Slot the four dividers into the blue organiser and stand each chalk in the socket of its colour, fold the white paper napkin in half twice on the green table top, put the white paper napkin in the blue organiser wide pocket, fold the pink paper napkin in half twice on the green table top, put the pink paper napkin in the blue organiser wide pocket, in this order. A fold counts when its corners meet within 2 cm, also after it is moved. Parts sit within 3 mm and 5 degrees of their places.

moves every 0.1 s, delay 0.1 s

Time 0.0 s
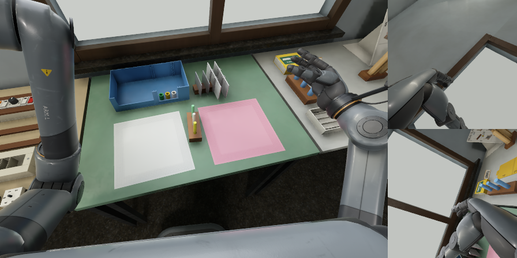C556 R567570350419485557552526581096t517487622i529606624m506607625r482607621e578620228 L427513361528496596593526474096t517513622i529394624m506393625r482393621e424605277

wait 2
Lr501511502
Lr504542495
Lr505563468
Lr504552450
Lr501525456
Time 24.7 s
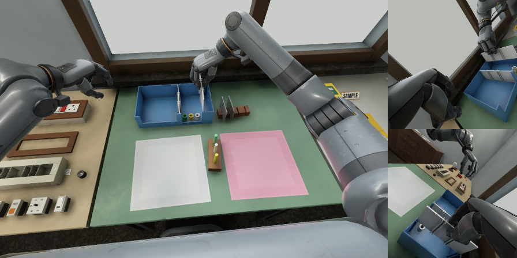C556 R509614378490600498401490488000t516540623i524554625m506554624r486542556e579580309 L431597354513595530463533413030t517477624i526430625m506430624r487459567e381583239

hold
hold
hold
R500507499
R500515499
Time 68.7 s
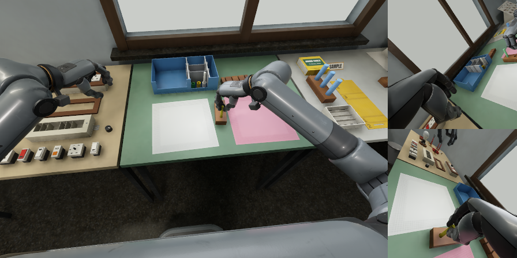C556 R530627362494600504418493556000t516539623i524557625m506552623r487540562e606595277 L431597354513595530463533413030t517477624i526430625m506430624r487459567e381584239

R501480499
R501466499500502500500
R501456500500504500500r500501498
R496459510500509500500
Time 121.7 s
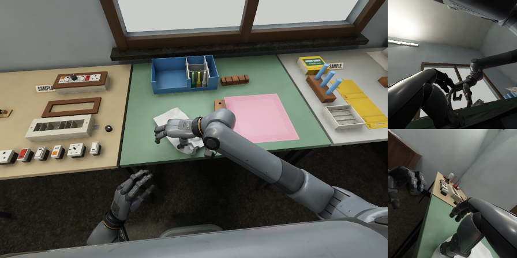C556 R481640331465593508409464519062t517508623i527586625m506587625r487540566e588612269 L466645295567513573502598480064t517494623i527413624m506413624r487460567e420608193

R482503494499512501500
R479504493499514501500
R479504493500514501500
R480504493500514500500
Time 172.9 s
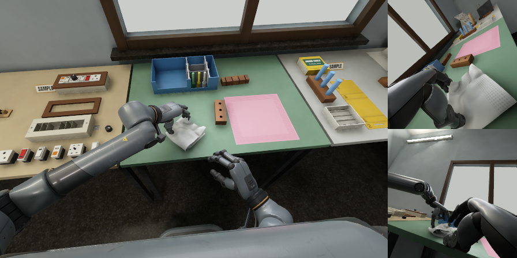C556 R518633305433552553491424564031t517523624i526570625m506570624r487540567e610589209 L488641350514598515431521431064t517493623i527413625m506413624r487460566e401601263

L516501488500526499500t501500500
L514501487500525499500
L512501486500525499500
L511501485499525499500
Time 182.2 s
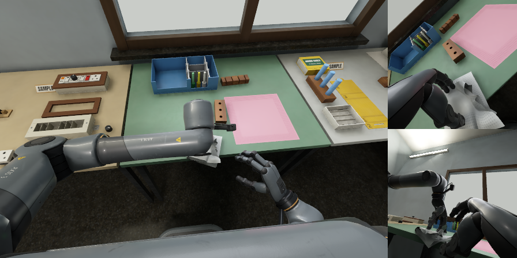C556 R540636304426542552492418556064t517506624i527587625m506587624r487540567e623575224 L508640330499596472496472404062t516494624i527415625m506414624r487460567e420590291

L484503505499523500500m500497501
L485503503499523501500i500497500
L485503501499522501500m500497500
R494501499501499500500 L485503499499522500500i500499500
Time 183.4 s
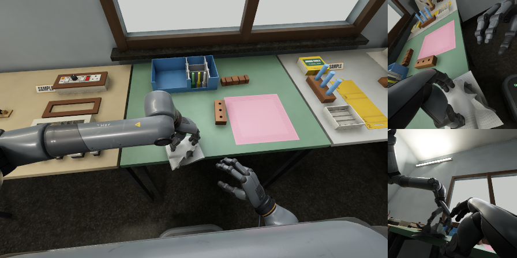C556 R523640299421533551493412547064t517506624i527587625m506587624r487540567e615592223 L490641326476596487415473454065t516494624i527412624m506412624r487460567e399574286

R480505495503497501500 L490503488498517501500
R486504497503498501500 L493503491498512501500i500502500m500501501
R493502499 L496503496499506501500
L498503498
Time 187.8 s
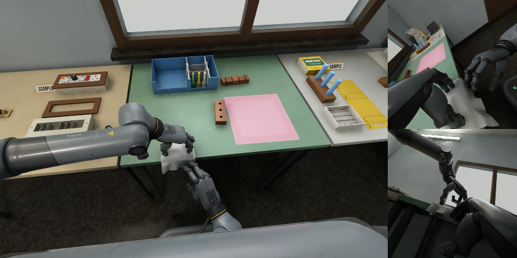C556 R497660305444550566492418556064t517506624i527587625m506587624r487540567e583612210 L487643322497600498404496472064t516494624i527413624m506413625r487460567e389573275

R497480485502500500500e505491487 Li500500501
R495476486504500500500e504491488
R491475490505500500500e500495491
R485477495505500501500e494499494
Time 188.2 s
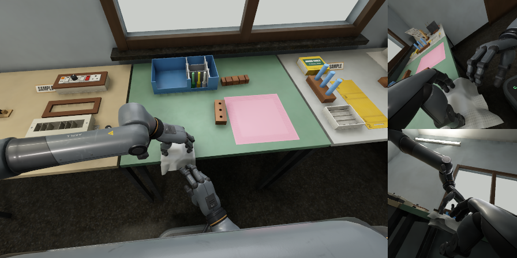C556 R495652300444548568492416553064t517506624i527587625m506587624r487540567e584608206 L487643322496600498404496472064t516494624i527413625m506413625r487460567e389573275

R482480499504500501500e490503497
R483484501503500501500e490503499
R488489501502500501500e493503500
R495495501501500500500
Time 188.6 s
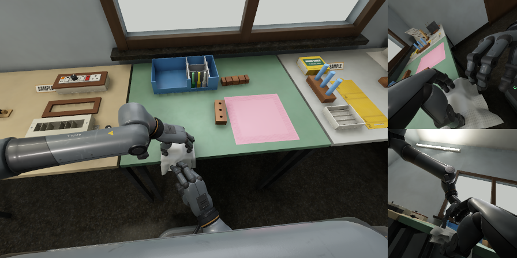C556 R488644299443543570493413548064t517506624i527587625m506587624r487540567e581608203 L487643322497600498404496472064t516494624i527413625m506413625r487460567e390573275

hold
hold
Li500500499m500497500
hold
R499504501499499501500
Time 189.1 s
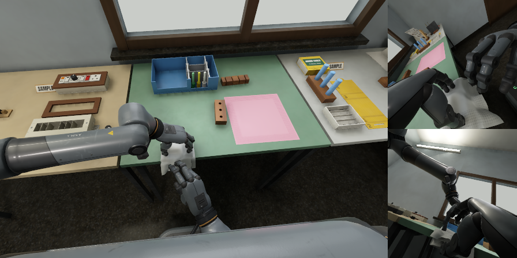C556 R487643299444543570493412548064t517506624i527587625m506587624r487540567e580609203 L487642322497600498404496472064t516494624i527413624m506413624r487460567e389573275

R495511502498497502500
R492516503497495503500
R492518504497494503500 Li500500501
R494519503497495502500
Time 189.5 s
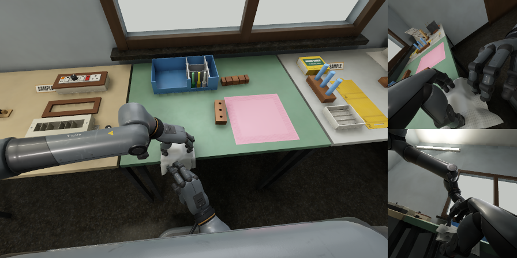C556 R485648300439543566493414550064t517506624i527587625m506587624r487540567e581611207 L487643322496600498404496472065t516494624i527413624m506413624r487460567e389573275

R497520501 Lm500498501
R498520501
R499519504
R499517507
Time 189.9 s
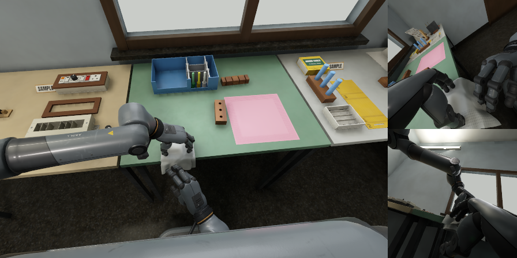C556 R484656301436544563493415552064t517506624i527587625m506587624r487540567e581614213 L487642322496600498404496472065t516494624i527413625m506413625r487460567e389573275

R500514507
R500506502
R499496493499499500500
R498488487499498501500
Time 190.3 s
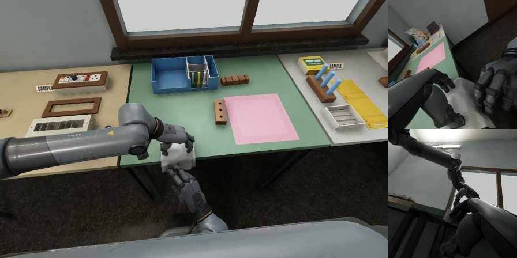C556 R484660302436544563493415552064t517506624i527587625m506587624r487540567e579616217 L487642322497600498404496472064t516494624i527413625m506413625r487460567e389573275

R496486486500497502500
R493486490500496503500
R489486495500495503500
R487493501500495503500
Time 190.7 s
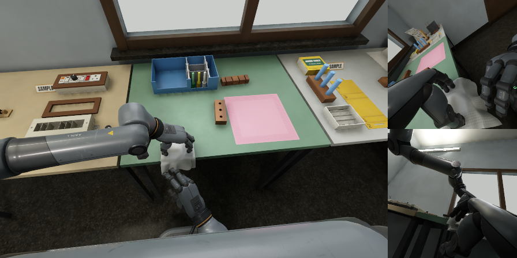C556 R481654297432542559493415552064t517506624i527587625m506587624r487540567e581614214 L487642322496600498404496472064t516494624i527413625m506413625r487460567e389573275

R489503506500496502500
R492512509500497502500
R496517509 Li500501499
R498517509
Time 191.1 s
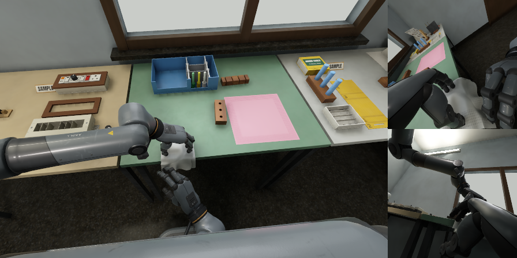C556 R476656299427540556493415552064t517506624i527587625m506587624r487540567e580616220 L487642322497600498404496472064t516494624i527413625m506413625r487460567e389573275

R499514509
R501506501
R504495488 Li500499501
R511486480500499500500e518489487
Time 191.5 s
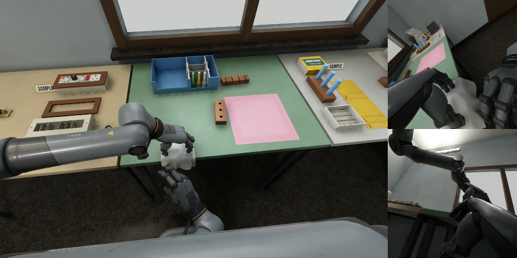C556 R477661301427540556493415552064t517506624i527587625m506587624r487540567e579618224 L487642322497600498404496472064t516494624i527414624m506413625r487460567e389573275

R521481482502498501500
R530480488503497503500
R534481493503495503500
R534482496504495503500
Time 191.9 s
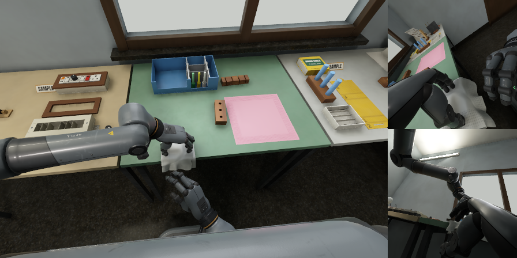C556 R486653294424537554493413549064t517506624i527587625m506587624r487540567e589613220 L487643322497600498404496472064t516494624i527413625m506413625r487460567e389573275

R532483497504496503500
R528485497503496503500
R523488498503497503500 Lm500499500
R515492499502498502500 Li500500499
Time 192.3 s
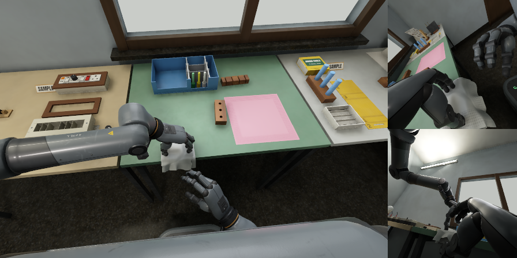C556 R499645292420532550493411544064t517506624i527587625m506587624r487540567e602605223 L487643322497600498404496472064t516494624i527413625m506413625r487460567e389573275

R506497500
hold
Li500499500
R500500500
R498499504499501499500 L500502503
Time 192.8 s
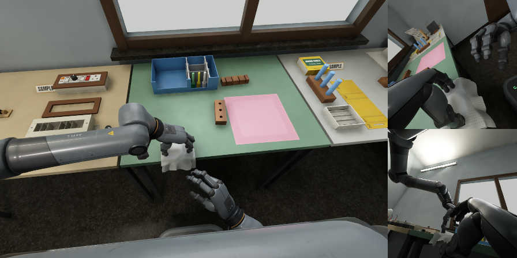C556 R502644292419530550493410543064t517506624i527587625m506587624r487540567e606602224 L487643322496600498404496472064t516494624i527413624m506413624r487460567e389573275

R494498511496503498500 L499502508m500499501
R490496517494504497500 L498502513i500500501
R489496519493504497500 L498502515
R489496519493504497500 L498502515
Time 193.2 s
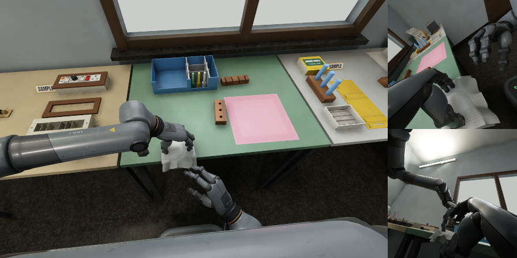C556 R499643296421534551493412548064t517506624i527587625m506587624r487540567e603604222 L487643325497600498404496472065t516494624i527413624m506413624r487460567e390573276

R490496518494504497500 L497502515
R493497513496503498500 L497502515
R497498507498501499500 L497502515
L498502512
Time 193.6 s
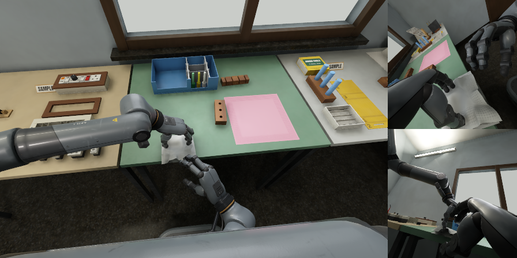C556 R495642303425542552492417555064t517506624i527587625m506587624r487540567e598607217 L486643331497600498404496472065t516494624i527413625m506413625r487460567e392573279

hold
R500500500
Li500501499
hold
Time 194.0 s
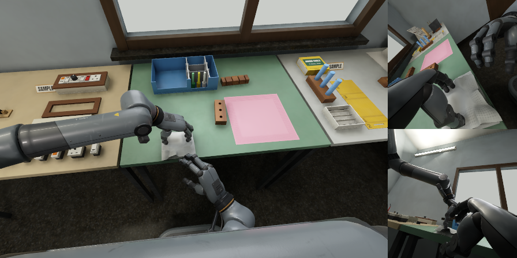C556 R495642304425542552492417556064t517506624i527587625m506587624r487540567e597607217 L486643334497600498404496472064t516494624i527413625m506413625r487460567e393573280

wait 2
R499500501 Li500499500
Lm500499500
R500501501
hold
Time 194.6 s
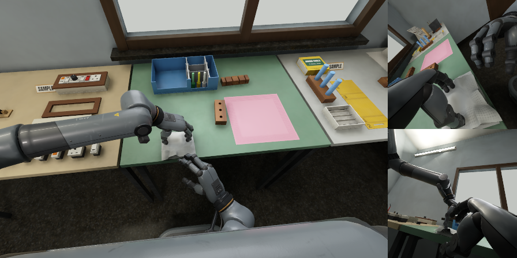C556 R495642304425542552492417556064t517506624i527587625m506587624r487540567e597607217 L486643334496600498404496472064t516494624i527413624m506413625r487460567e393573280

hold
R500499508493501498500
R500499515487502497500 Li500500501
R500498517485502497500 Lm500500501
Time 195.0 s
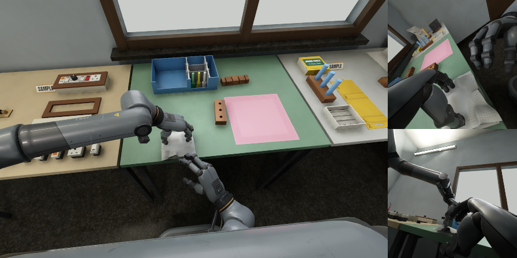C556 R495642305426545550491420559064t517506624i527587625m506587624r487540567e596607215 L485643334496600498404496472064t516494624i527413624m506413624r487460567e393573280

R501500516486502497500
R503505514488502497500
R503511512490501497500
R501514507494501498500
